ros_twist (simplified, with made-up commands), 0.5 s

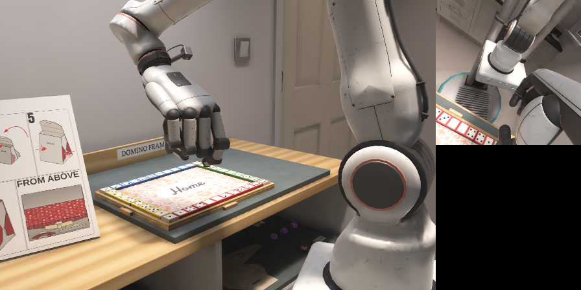R 406 -56 139, 0 -3 -100, -92 38 -1, 27, tips 24 33 155, 23 100 157, 9 62 105, -14 57 94, -31 55 85. Base. Camera 50 648 372, 39 -89 -24, -92 -40 -2

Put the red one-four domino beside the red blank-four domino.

finished: true
